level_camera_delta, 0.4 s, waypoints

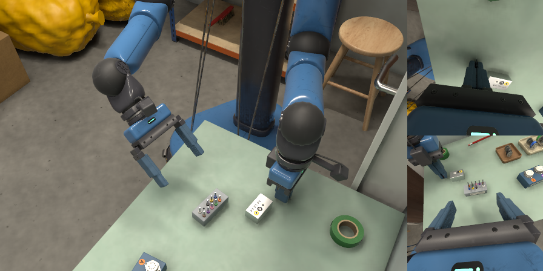R -61 660 479, 59 62 -53, -67 0 -74, 94. L 158 727 451, 0 100 1, -59 0 -81, 6. Camera 744, -1 76 65, 100 2 0

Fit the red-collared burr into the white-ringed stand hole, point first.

R500500500500501500500 L503504501499529500494
